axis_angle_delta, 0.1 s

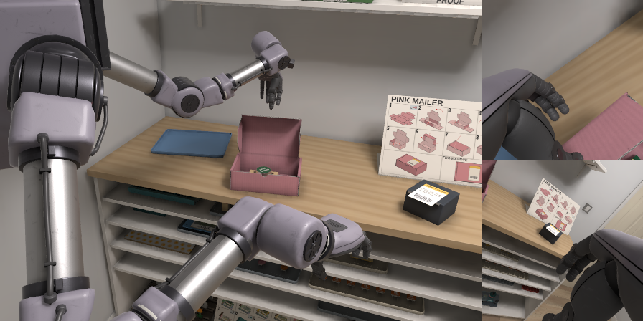R 450 -300 1095, 29 17 -94, 83 44 34, 52, tips 15 13 124, 24 80 126, 5 80 125, -14 81 121, -35 81 109. L 668 439 1135, -7 -9 -99, -60 -80 11, 52, tips 15 -14 124, 23 -80 126, 5 -80 125, -14 -81 122, -35 -80 109. Base. Camera 78 -811 1593, 32 84 -44, 94 -35 1

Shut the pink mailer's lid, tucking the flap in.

right position: 0.0 0.0 0.0; gripper: 5.2; thumb: 0.0 0.0 0.1; index: 0.0 0.0 0.0; middle: 0.0 0.0 0.0; ring: 0.0 0.0 0.0; little: 0.0 0.0 0.0
left position: 0.3 0.2 -2.2; rotation: 0.92 -0.40 -0.02 0.6; gripper: 5.0; thumb: 0.0 -0.1 0.0; index: 0.0 0.0 0.0; middle: 0.0 0.1 0.0; ring: 0.0 0.1 0.0; little: 0.0 0.0 0.0
base: 0.0 0.0 0.0
